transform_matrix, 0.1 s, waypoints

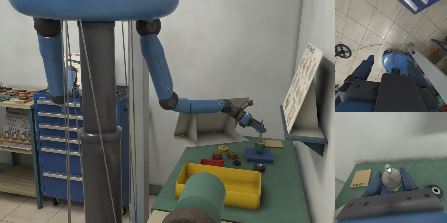R 121 -812 986, -20 -85 -50, -97 23 0, 51. L 523 199 998, 0 0 -100, 0 -100 0, 94. Base. Camera -1531 -89 1568, 95 -13 -28, -13 -99 2
right matrix: -0.114 -0.973 -0.199 0.121 -0.483 0.229 -0.845 -0.812 0.868 0.000 -0.496 0.986; gripper: 0.051
left matrix: 1.000 0.000 0.000 0.523 0.000 -1.000 0.000 0.199 0.000 0.000 -1.000 0.998; gripper: 0.094
base: 0.000 0.000 0.000

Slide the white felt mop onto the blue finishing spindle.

right matrix: -0.114 -0.973 -0.200 0.121 -0.477 0.230 -0.848 -0.812 0.871 -0.002 -0.491 0.961; gripper: 0.048
